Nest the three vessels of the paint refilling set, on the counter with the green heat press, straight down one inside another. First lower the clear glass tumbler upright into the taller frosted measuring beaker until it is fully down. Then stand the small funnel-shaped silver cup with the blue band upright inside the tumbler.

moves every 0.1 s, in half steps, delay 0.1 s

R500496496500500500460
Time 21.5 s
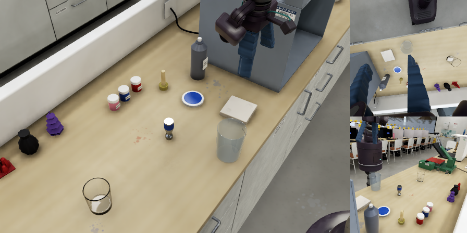C545 R547655444500600499440499420116e568553395

R485500489500500500460
R461506480502500500460
R436512467502500500460
R420516458502500500460
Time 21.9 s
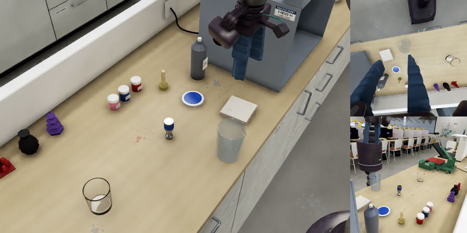C545 R541657442501600500440500420071e565553394

R409520455502500500460
R407522455502500500469
R409524455
R409526455502500502500
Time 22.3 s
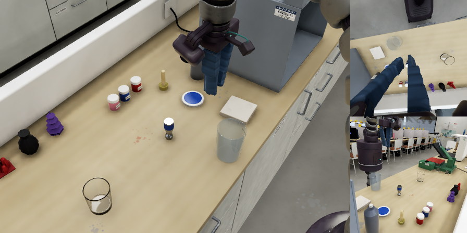C545 R522662432502600501440502420016e551554390

R410528457502500502500
R408530457502500502500
R410530457502500502500
R410532457504498502500
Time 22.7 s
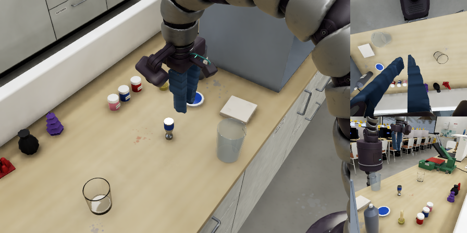C545 R502669423503600502440504420016e535558385

R412536457
R414538457502500500500
R414540459
R418544458502500502500
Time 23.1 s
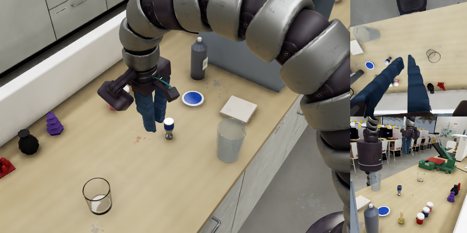C545 R482678414505600504440506420016e517565379

R418548460
R418548460502500502500
R422554462502500502500
R424558464
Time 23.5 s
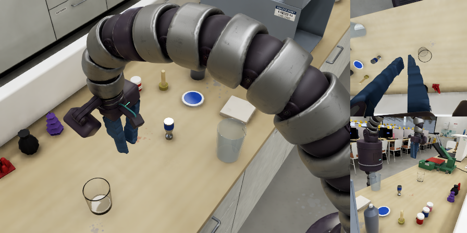C545 R464690405506600505440508420016e502576374

R430564468502500502500
R436570467
R444570473
R457566480502500504500
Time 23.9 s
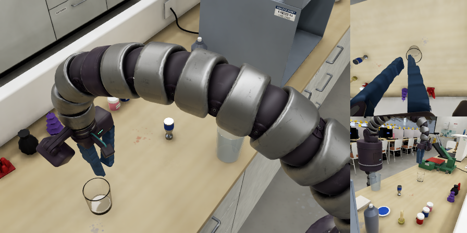C545 R448705398507600507440510420016e488591370

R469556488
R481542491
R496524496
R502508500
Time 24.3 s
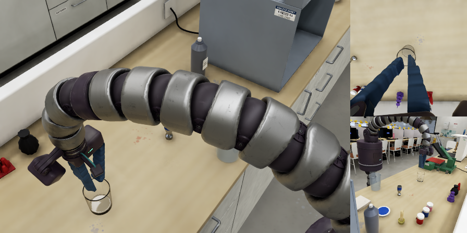C545 R442716395506600507440510420016e482603369

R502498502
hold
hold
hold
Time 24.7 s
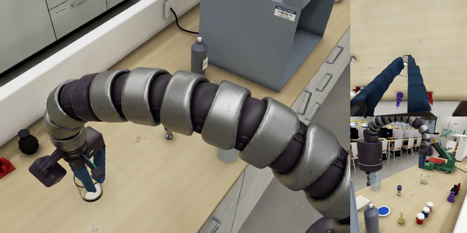C545 R442717396506600507440509420016e482604369

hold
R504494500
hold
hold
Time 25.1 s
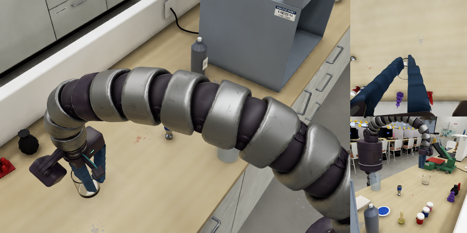C545 R442716396506600508440509420016e482603369

hold
R487496521500490500500
R472496542500480500500
R467498550500474500500
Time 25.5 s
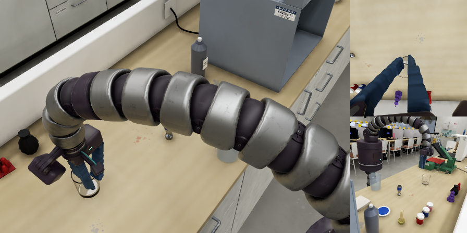C545 R440716399506600508445509417016e481605370

R465496550500472502500
R472498542500476502500
R480496531502484502500
R489496517502492502500
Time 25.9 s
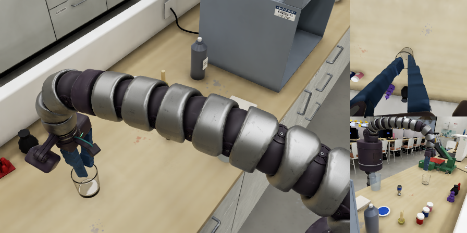C545 R433717409504600508461509408016e479615378

hold
R504496500500500500500
hold
R502498500
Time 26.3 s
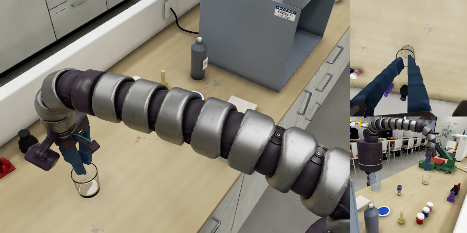C545 R432716410504600508463509408016e479617379

hold
hold
R502496498
hold
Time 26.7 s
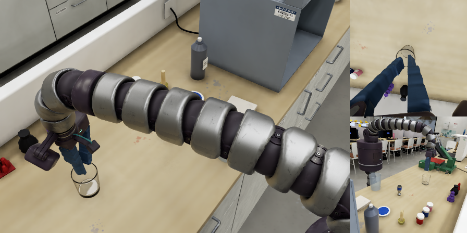C545 R432716410504600508463509408016e479618379

hold
R502498498
hold
hold
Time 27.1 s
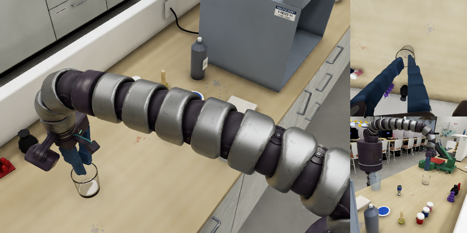C545 R432717410504600508463509408016e479618379

R496522508
R493548516
R495564514
R496556506
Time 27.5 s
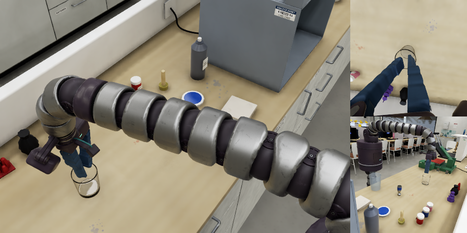C545 R431724412504600508463509408016e478625380

R500544498
R500530498
R500514498
R502502498
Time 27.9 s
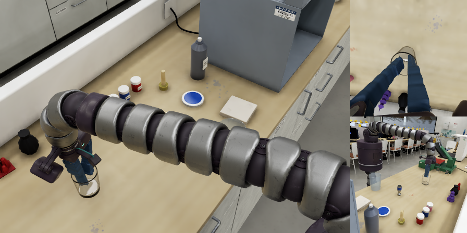C545 R430734412504600508463509408016e477636381

hold
hold
R502498500500500500515
hold
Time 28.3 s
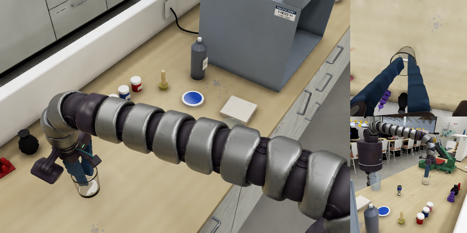C545 R430733412504600508463509408016e477635381

hold
hold
hold
hold
